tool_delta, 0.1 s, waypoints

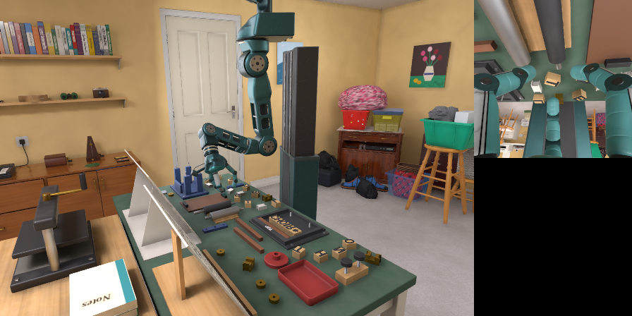R -58 430 1124, 34 94 7, 13 -12 98, 52, tips 0 -34 153, 30 17 153, -30 17 153. Base. Camera 526, -1 26 97, 100 3 0

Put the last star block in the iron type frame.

R523525499501502513501i500500500m500500500 B500500500
